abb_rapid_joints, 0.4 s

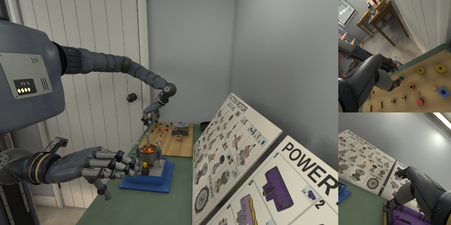R joints -30 12 -23 138 -50 -29 51, 414 -124 126, 76 11 -64, 65 -3 76, 96, tips 15 -12 123, 21 106 124, 4 106 125, -13 107 122, -28 104 102. L joints 84 72 -108 94 103 -99 -155, 351 448 50, 0 0 -100, 100 8 0, 26, tips 15 -27 124, 24 -67 125, 6 -68 126, -10 -40 66, -21 -39 59. Torso joints 750. Base. Camera 561 -421 372, -12 95 -28, 99 12 -1
T_ROB_R: MoveAbsJ [-29.8,12.0,-22.6,138.4,-49.9,-28.6,51.4], vmax, fine, tool0;
T_ROB_R: g_MoveTo 96.0;
T_ROB_R: Set_thumb [15.0,-12.1,123.1];
T_ROB_R: Set_index [21.1,105.7,124.2];
T_ROB_R: Set_middle [4.0,106.4,125.3];
T_ROB_R: Set_ring [-12.5,106.7,121.6];
T_ROB_R: Set_little [-28.2,104.4,102.2];
T_ROB_L: MoveAbsJ [83.7,72.1,-108.3,94.0,102.5,-99.3,-154.8], vmax, fine, tool0;
T_ROB_L: g_MoveTo 25.7;
T_ROB_L: Set_thumb [15.0,-27.0,123.9];
T_ROB_L: Set_index [23.6,-67.4,125.2];
T_ROB_L: Set_middle [6.2,-68.1,125.5];
T_ROB_L: Set_ring [-9.6,-40.1,66.1];
T_ROB_L: Set_little [-21.5,-38.9,59.3];
Set_torso [749.8];
Set_base [0.0,0.0,0.0];

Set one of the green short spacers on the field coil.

T_ROB_R: MoveAbsJ [-29.7,12.0,-22.6,138.4,-49.9,-28.6,51.4], vmax, fine, tool0;
T_ROB_R: Set_thumb [14.9,-12.0,123.1];
T_ROB_R: Set_index [21.1,105.6,124.3];
T_ROB_R: Set_middle [3.9,106.3,125.3];
T_ROB_R: Set_ring [-12.6,106.7,121.6];
T_ROB_R: Set_little [-28.2,104.3,102.2];
T_ROB_L: MoveAbsJ [83.0,71.4,-108.4,93.4,102.4,-98.5,-154.8], vmax, fine, tool0;
T_ROB_L: g_MoveTo 26.2;
T_ROB_L: Set_thumb [15.1,-26.0,124.1];
T_ROB_L: Set_index [23.8,-67.8,125.2];
T_ROB_L: Set_middle [6.1,-67.3,125.5];
T_ROB_L: Set_ring [-9.6,-40.0,66.5];
T_ROB_L: Set_little [-21.2,-38.9,59.8];
